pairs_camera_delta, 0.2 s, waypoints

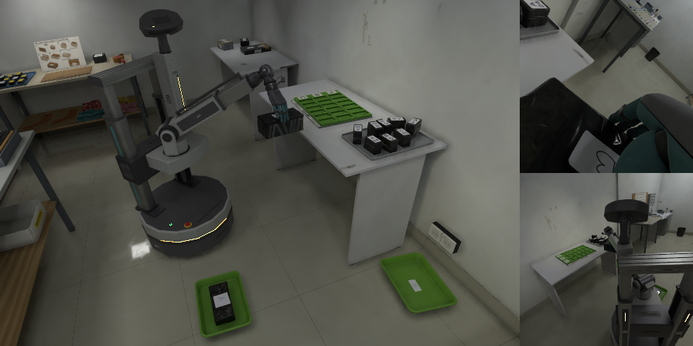R 110 -301 1648, 7 82 57, 43 49 -76, 93, tips 15 -15 120, 22 108 117, 4 107 122, -12 108 118, -28 97 101. Base. Camera 1587, -8 -82 -57

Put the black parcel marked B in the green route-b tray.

position x=+0 y=-1 z=-1 rotation rx=+0.2 ry=+0.5 rz=+0.0 thumb thumb_x=-3 thumb_y=+17 thumb_z=+2 index index_x=+0 index_y=-12 index_z=+4 middle middle_x=+0 middle_y=-7 middle_z=+1 ring ring_x=+0 ring_y=-5 ring_z=+2 little little_x=+0 little_y=+0 little_z=+0 | base forward=+7 left=-65 turn_left=-1.1
